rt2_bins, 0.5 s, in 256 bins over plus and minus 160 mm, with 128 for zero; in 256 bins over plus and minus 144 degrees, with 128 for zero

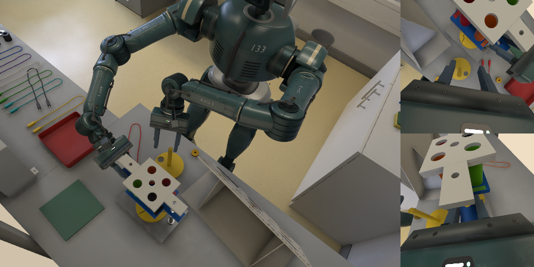R 593 -58 151, 8 86 -50, 100 -9 0, 32. L 472 -24 210, 37 16 -91, 43 -90 1, 52. Base. Camera 816 209 941, -52 -20 -83, -54 83 14

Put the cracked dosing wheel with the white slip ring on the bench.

0 122 91 149 128 128 125 255 128 128 128 128 128 128 135 128 128 128
